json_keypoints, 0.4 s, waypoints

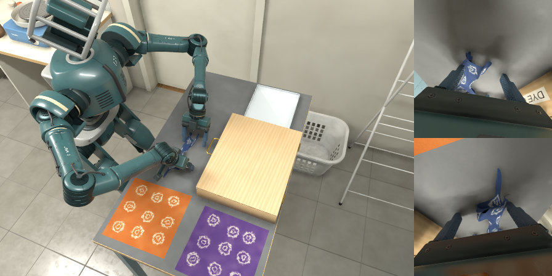R 409 -82 15, -1 39 -92, -100 -1 1, 102. L 418 46 16, 1 -41 -91, 100 4 -1, 81. Base. Camera 827 -662 1091, -27 55 -79, 92 38 -5
{"right": {"points": [410.9, -129.2, 125.7, 470.2, -81.4, 14.8, 348.7, -82.7, 15.9]}, "left": {"points": [417.6, 95.7, 124.7, 468.9, 48.2, 14.9, 367.8, 43.7, 16.2]}, "base": [0.0, 0.0, 0.000]}

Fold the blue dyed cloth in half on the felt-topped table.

{"right": {"points": [411.8, -128.2, 126.4, 472.5, -82.1, 14.2, 346.4, -82.9, 16.6]}, "left": {"points": [419.3, 92.4, 122.8, 471.1, 46.7, 12.4, 369.7, 43.3, 12.8]}, "base": [0.2, -0.1, 0.000]}
